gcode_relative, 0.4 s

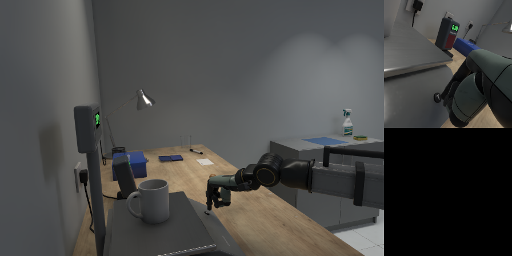R 569 492 83, 24 28 -93, 83 44 35, 0, tips 21 44 81, 17 48 125, 6 43 75, -10 40 66. Camera -137 729 449, 96 -25 -16, -26 -97 -3

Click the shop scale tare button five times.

G91 G1 X0.5 Y2.7 Z-4.6
M100 (index) -0.2 2.6 0.2
